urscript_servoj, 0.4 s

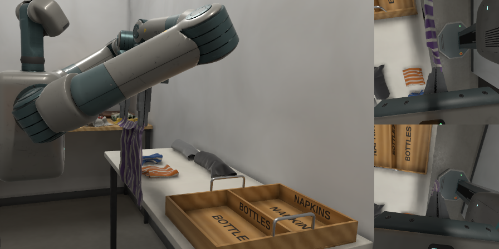R joints 121 35 -83 133 -52 90 9, 346 -125 281, -5 0 -100, -100 0 5, 2. L joints 119 35 -82 133 127 -90 11, 347 119 270, -5 -1 -100, -100 -1 5, 2. Torso joints 606. Base. Camera 49 -1138 445, 39 91 -16, 92 -39 4
servoj([2.1141, 0.6167, -1.4415, 2.3139, -0.9016, 1.5778, 0.1564]) # right
rq_move(251) # right
servoj([2.0693, 0.6024, -1.4248, 2.3213, 2.2130, -1.5761, 0.1935]) # left
rq_move(250) # left
set_torso([0.606])
set_base([0.000, 0.000, 0.0000])

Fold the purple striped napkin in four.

rq_move(255) # right
rq_move(244) # left
set_base([0.000, 0.000, 0.0001])
